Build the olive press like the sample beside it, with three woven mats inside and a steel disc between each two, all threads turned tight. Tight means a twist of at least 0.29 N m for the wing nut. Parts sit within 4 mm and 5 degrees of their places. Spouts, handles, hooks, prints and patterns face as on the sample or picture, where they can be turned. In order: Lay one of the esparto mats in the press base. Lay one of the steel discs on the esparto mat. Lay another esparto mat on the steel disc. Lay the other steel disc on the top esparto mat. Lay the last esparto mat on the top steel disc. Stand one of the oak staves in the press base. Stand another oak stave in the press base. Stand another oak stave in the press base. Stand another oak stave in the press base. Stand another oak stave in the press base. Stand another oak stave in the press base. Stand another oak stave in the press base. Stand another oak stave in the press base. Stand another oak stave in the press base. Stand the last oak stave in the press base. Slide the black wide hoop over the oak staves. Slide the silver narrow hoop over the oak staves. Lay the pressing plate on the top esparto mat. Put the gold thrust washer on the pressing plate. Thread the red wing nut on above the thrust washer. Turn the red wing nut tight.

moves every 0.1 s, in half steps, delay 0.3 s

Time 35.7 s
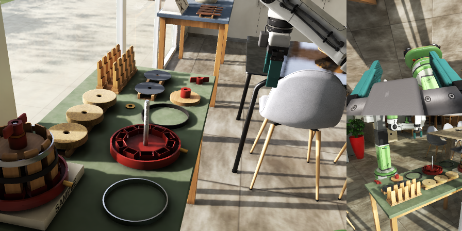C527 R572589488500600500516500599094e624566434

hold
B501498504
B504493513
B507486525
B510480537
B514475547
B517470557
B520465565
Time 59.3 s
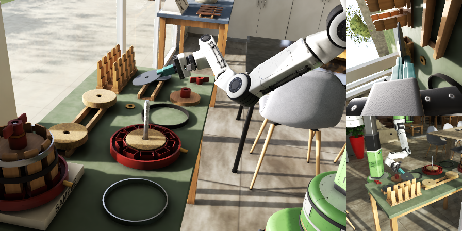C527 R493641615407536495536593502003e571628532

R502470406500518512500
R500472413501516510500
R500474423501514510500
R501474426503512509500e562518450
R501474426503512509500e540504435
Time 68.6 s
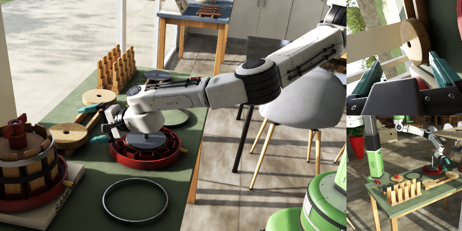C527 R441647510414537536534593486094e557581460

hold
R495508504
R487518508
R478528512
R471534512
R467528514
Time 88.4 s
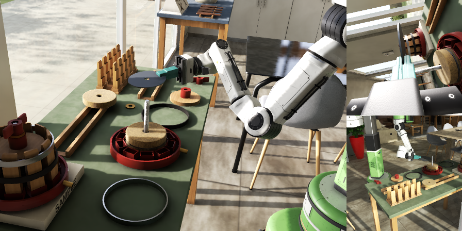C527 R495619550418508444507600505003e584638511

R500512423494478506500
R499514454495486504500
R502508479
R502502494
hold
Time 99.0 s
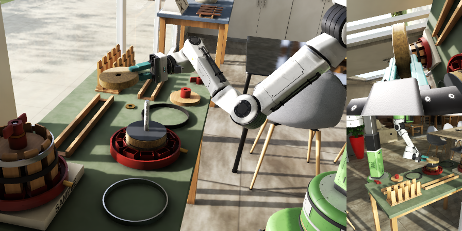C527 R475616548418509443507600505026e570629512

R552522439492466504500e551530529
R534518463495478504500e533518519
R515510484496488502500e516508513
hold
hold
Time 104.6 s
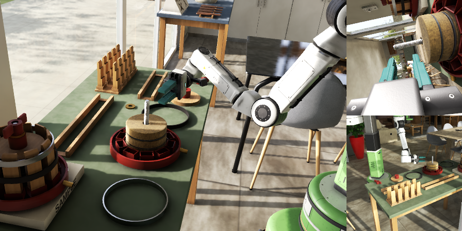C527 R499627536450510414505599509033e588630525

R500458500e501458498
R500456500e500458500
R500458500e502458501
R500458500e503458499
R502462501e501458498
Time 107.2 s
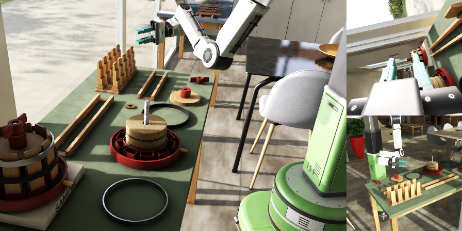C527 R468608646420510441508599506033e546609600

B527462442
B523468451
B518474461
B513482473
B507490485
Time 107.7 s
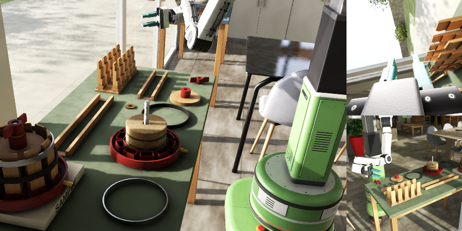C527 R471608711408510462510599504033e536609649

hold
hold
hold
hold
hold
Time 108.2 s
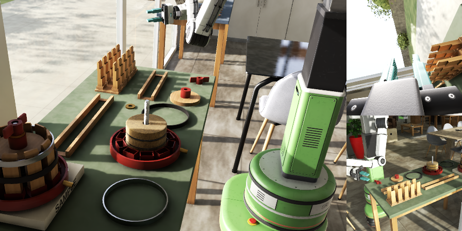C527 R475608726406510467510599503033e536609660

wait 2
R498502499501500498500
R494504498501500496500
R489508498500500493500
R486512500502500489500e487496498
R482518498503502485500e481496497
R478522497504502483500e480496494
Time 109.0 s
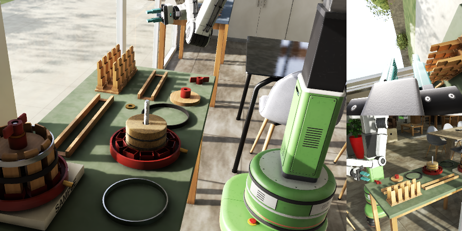C527 R474609726406512467512599504033e535609660

R476524496503502481500e480496494
R473526497505502477500e476494493
R472526496506502473500e472494491
R471528493507504471500e469494489
R474530492508504469500e468494484
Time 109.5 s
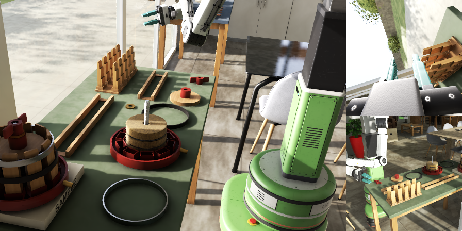C527 R468614725409527469526596506033e530608658

R474530492509504468500e466492482
R475526491509506468500e463490480
R479524488512506467500e462490475
R482522488514508464500e461490472
R486518486514508464500e460490469
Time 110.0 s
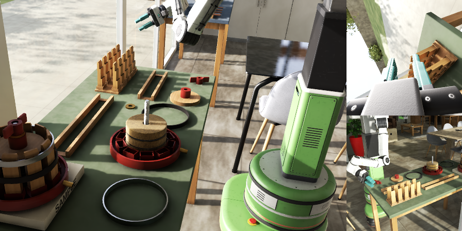C527 R461622723419552474551585511033e521606654

R488514482515510462500e461488465
R490506482517510463500e462486460
R493500481517512463500e460484459
R494492480515516467500e456482454
R489482473513520470500e449476447
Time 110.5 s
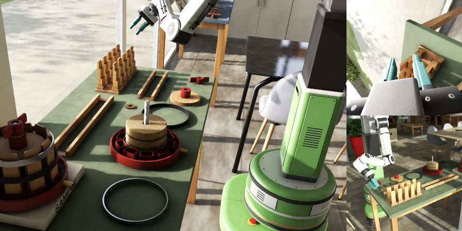C527 R457627719438578488576563516033e511603646

R479476462507526476500e443468438
R468474447500528481500e442460428
R463476430498526484500e446456421
R462480415495524485500e454454414
R468486407493520486500e463456411
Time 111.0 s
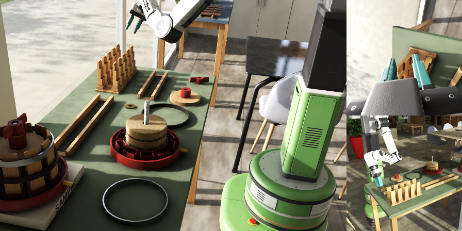C527 R453623712460591506591540506033e498596631

R475490400493518486500e471456409
R481492394492514483500e481456409
R484492389492510483500e490458410
R487494389494508484500e498460412
R492494389493504486500e506464415
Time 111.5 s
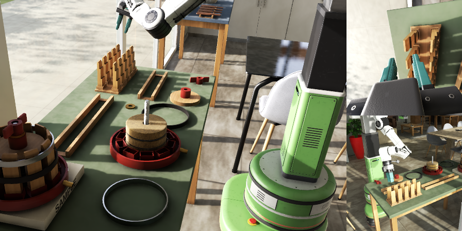C527 R445619688473596507595528486033e490585607

R495494391494502487500e511464421
R501494397494500487500e514468428
R503496404494500487500e517470434
R507496413496500488500e520472441
R510496423498498489500e521474447
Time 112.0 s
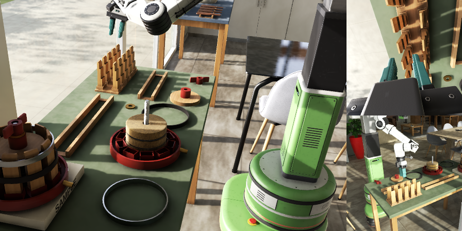C527 R443618660486599503597514480033e492575585

R512496431498498489500e520478456
R511496443498498492500e517482463
R509496453499498494500e515486469
R509496465499500494500e513490477
R507498476e510492485
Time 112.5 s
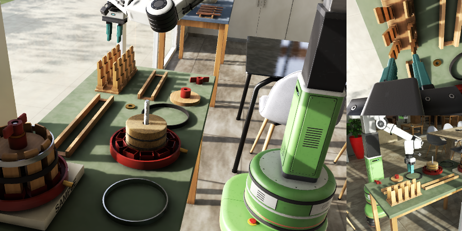C527 R445617639497600501598504481033e497569572

R504500486499500497500e506494492
hold
hold
R500498500
hold
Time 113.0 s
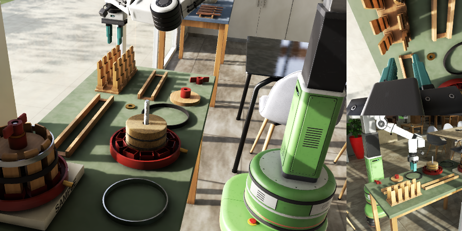C527 R447616632500600500598500481033e499567568

hold
hold
hold
R501500503
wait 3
R502514501500500500491
R502534501
R501560498
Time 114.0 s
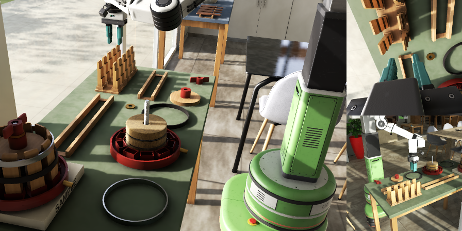C527 R447616632500600500598500482033e499567568

R501576498
R500568500
R502546501
R500522500
hold
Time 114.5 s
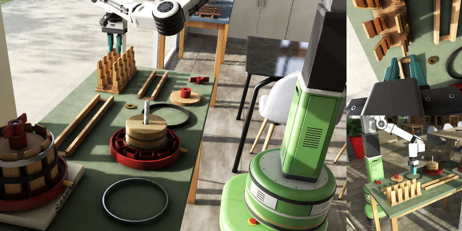C527 R447629632500600500598500482024e503574570

hold
hold
R500510500
R500522500
R501530498500502500500
R501532498
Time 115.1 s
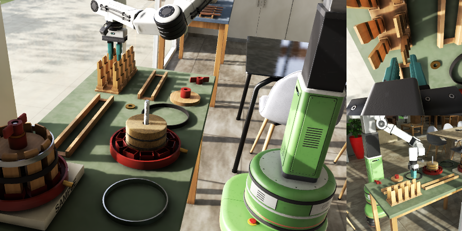C527 R447634632500600500598500482024e503576571

R500532500
R502526501
R502514501
hold
hold
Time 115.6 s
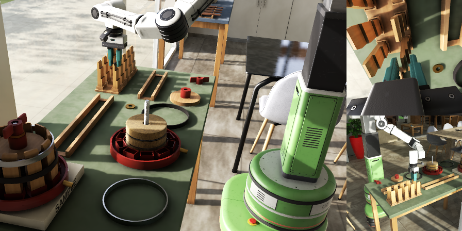C527 R447642632500600500598500481024e505579572

R500500500500500500476
hold
hold
R500498500
hold
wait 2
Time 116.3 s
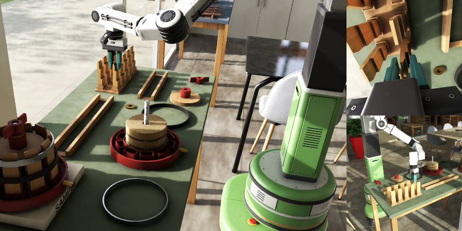C527 R447643632500600500598500481014e505579573

hold
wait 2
R500486500
R501470498
R503452495500498500500e493478486
R507442486500496500500e497472476
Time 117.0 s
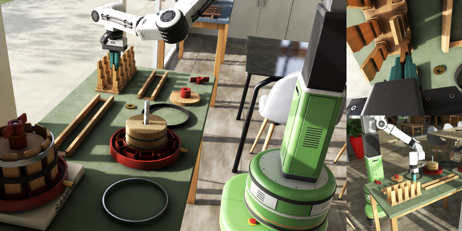C527 R447642632500600500598500481008e505579572

R518438454500486500500
R531438424500474500500
R541446402500458500500
R544454393498444499500
R545460388498434499500e581480439
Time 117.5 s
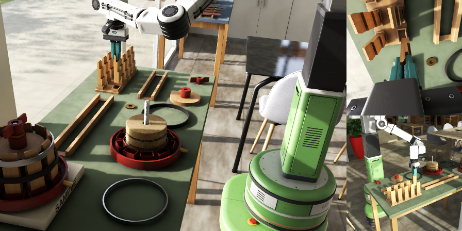C527 R451628623499600500600501491008e509573564

R545462388500430500500e583470440
R546464387501430498500e586458439
R548468388501432498500e586462449
R547470385500432500500e589476463
R547474385500432500500e590484473
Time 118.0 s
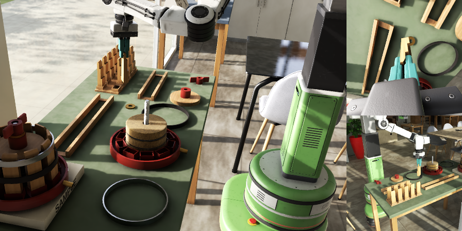C527 R463617594499600500589501546008e531568548

R547476385500432500500e584466471
R547476385498432499500e580466476
R548476383498432499500e575478487
R547480385500432500500e570490496
R543484394500438500500
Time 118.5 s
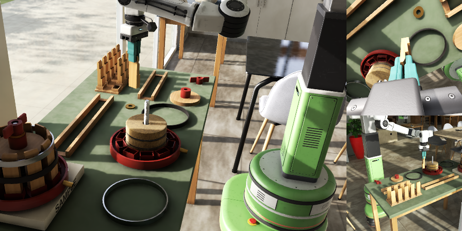C527 R475611564499600500545500589008e554560540

R539484408500446500500
R527488434500460500500
R518494459500474500500
R507498483
R502498494
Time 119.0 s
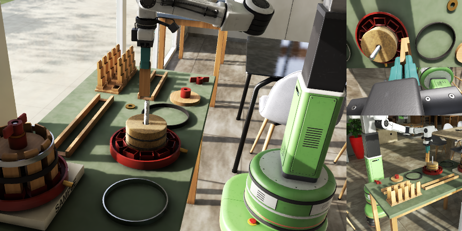C527 R486606539499600500494500600008e568559540

hold
hold
hold
R500512500
R498530499
R498558499
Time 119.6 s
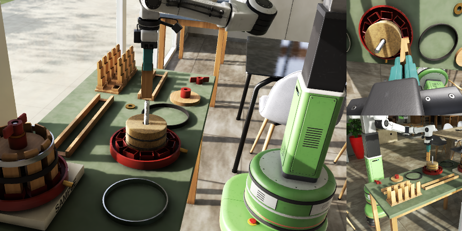C527 R487606536500600500490500599008e569559540

R500578500e503532514
R501590503e501536517
R500588500e500538519
R500572500e499532516
R502552501
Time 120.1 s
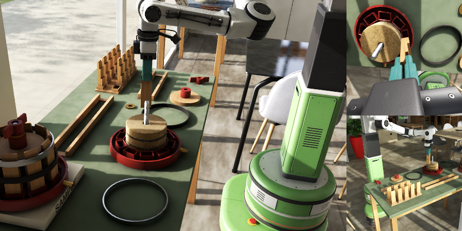C527 R486619536500600500490500599008e569566543

R500538500
R500534500
R500530500
R502526501
R502516501
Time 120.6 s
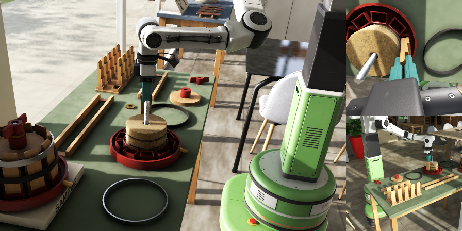C527 R486635536500600500490500599008e569572546

hold
hold
hold
R500498500501500498512
hold
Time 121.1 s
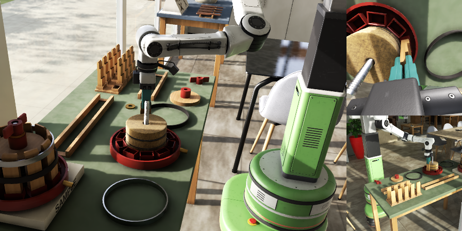C527 R486640536499600500490500599008e569574547

hold
hold
hold
hold
hold
hold
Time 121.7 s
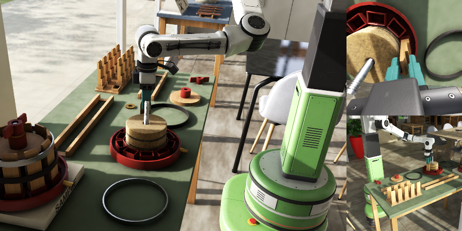C527 R486640536500600500490500599020e568574547

R500484500
R499468502
R497452508
R490446522500498500504
R470452552500490500500
R453468582500482500500e453502498
R441486605500472500500
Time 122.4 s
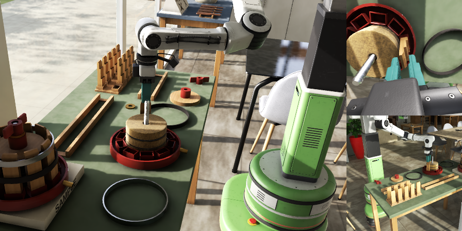C527 R485631538500600500489500599020e568571545

R437494614500462500500
R433498619500456500500
R435500617500454500500
R435500617500452500500e408526535
R435502617500452500500e403504527
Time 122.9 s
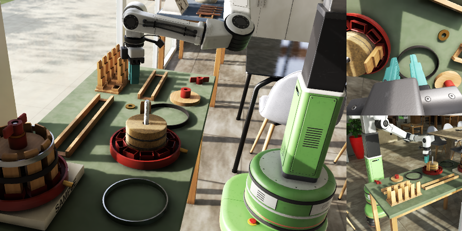C527 R470627564500600500462500593024e551576548

R435502617500452500500e401502533
R435504617502452501500e405512550
R435508617502452501500e408520564
R436510616500452500500e410518570
R436514616500452500500e413516577
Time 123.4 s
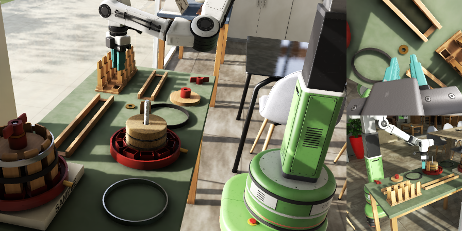C527 R453627595500600500427500569024e526580558

R436516616501454503500e420510581
R438518608501456503500e428506580
R447520595501460503500e439502575
R460516567499472502500
R475510541499482502500
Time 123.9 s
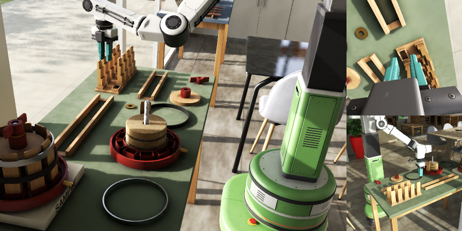C527 R436631625501600500406501533024e504583578

R486504517
R495500504502498501500
R498498499
hold
hold
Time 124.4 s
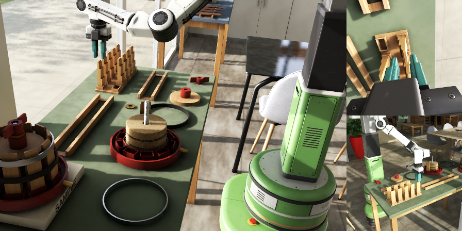C527 R430634635500600500402500518024e497583587

R501510498
R499522497
R499532497
R500534500
R502532501
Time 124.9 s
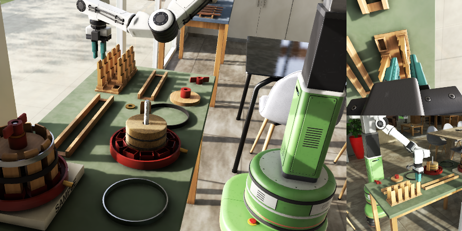C527 R430636635500600500402500519024e498584587

R500526500
R500514500
hold
hold
R500500500500500500476
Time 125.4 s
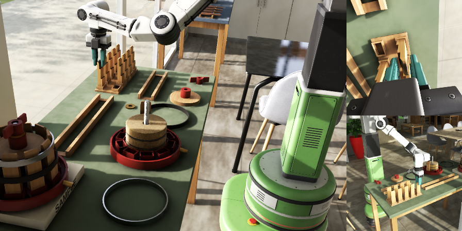C527 R430643635500600500402500519024e499586589

hold
hold
hold
hold
hold
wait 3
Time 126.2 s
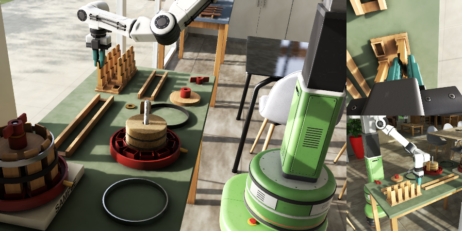C527 R430643635500600500402500519009e499586589

hold
R500484500
R501468498
R504450493e495484482
R512440482500498500500e500482471
R531436453500492500500
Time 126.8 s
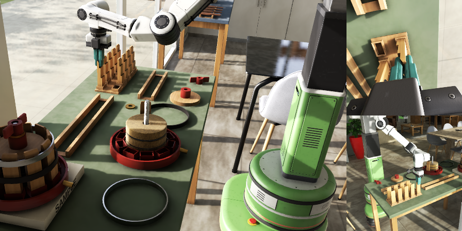C527 R430640635500600500402500519008e499585588

R551440426500486500500e545492432
R563448405500476500500e556472405
R569456395501468498500e561450389
R573462393501462498500e570442390
R573462393499460497500e578440400
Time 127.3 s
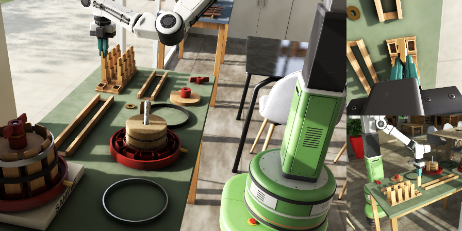C527 R439625621499600500400499509008e506581573

R573462393499458497500e585444415
R570462393501458498500e592448426
R570462393501458498500e599464441
R573462393501460498500e601460449
R573464393500460500500e602454455
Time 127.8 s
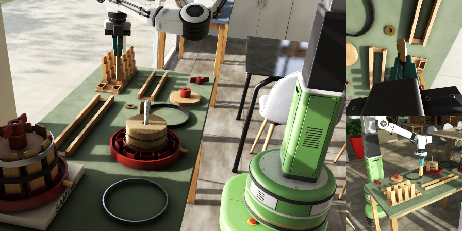C527 R458616593499600500404499473008e527567549

R572466391498460499500e604462466
R570470393500460500500e601478481
R570472393500460500500e598484490
R573478393500460500500e598488497
R572482391498460499500e587488502
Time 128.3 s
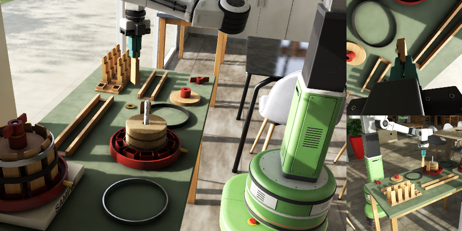C527 R477607565500600500420500441008e555558539

R567494398499462497500e578492506
R560506413501468498500e561498509
R544514438500476500500
R524516463497486501500
R508512484498494499500
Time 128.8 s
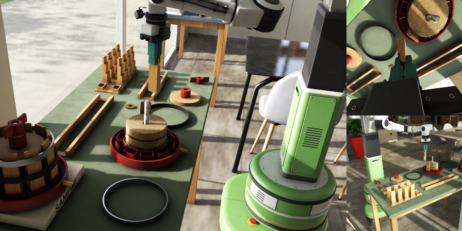C527 R495604539500600501444501417008e577556540

R503504495500498500500
hold
hold
hold
R499512502
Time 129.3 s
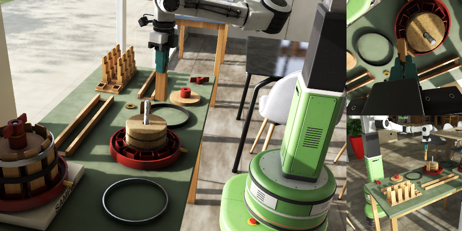C527 R498606534500600500450500413008e580557541

R498530499
R498556499
R500578500e502534516
R499590502e501538517
R500590500e500538519
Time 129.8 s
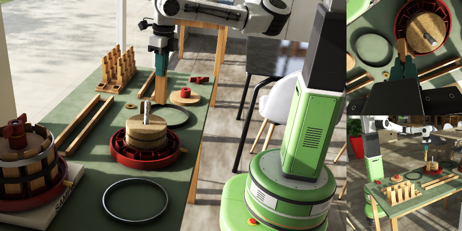C527 R498613533500600500450500413008e580561542

R502570501
R502550501
R500538500
R500534500
R500530500
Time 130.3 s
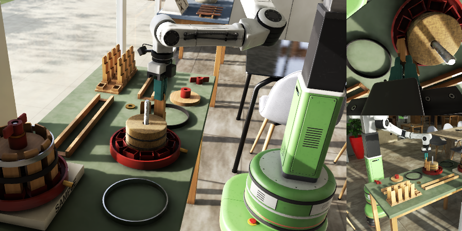C527 R498633533500600500450500413008e580570547

R500526500
R500516500
hold
hold
hold
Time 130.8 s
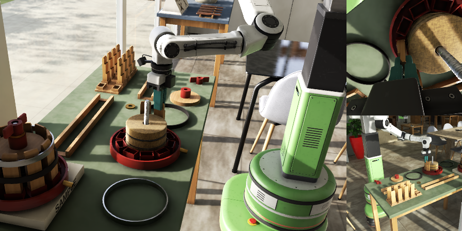C527 R498640533500600500450500413008e579573549

R499498502500500500512
hold
hold
hold
hold
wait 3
